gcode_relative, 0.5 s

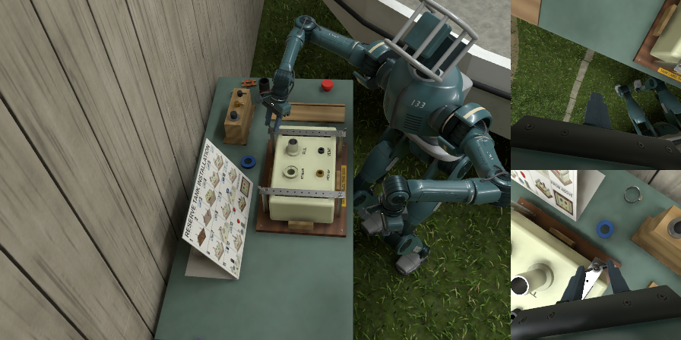R 464 -320 184, 31 4 -95, 11 -99 0, 39. L 491 331 292, 0 0 -100, -51 -86 0, 0. Base. Camera 1167 837 1593, -29 -56 -78, -84 54 -8

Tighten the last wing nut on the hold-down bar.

T1 G91 G1 X-7.0 Y1.7 Z-0.5 A-0.1 B1.8 C-2.7 S53.6
T2 G91 G1 X0.0 Y0.0 Z0.0 A0.0 B0.0 C0.0 S0.1
